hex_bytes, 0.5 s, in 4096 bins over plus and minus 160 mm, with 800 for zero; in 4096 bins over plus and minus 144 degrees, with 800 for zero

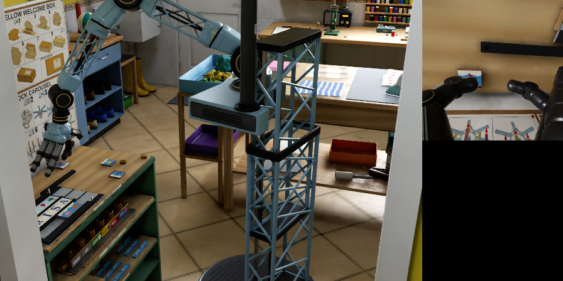R -616 918 1924, -15 99 0, -33 -5 -94, 48, tips 0 -37 158, 30 117 164, 0 34 160, -30 122 159. Base. Camera 978, 0 40 92, 100 1 0

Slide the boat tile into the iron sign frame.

6F25D383880A7E97FDAFE800800800800800800800800800800800800800800800
